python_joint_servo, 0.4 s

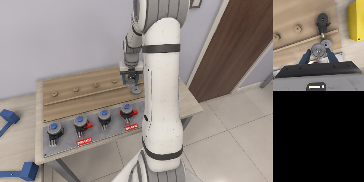R joints 38 28 114 0 39 3, 440 -294 971, 0 0 -100, -66 -75 0, 54. Torso joints 553. Base. Camera 50 155 1594, 39 -52 -76, -74 -66 6
arm.servo_j([0.658, 0.483, 1.982, -0.002, 0.677, 0.059])
arm.gripper.move(0.054)
torso.move(0.553)
base.move(0.000, 0.000, 0.000)

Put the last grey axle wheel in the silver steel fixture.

arm.servo_j([0.790, 0.368, 2.239, -0.010, 0.539, -0.066])
arm.gripper.move(0.044)
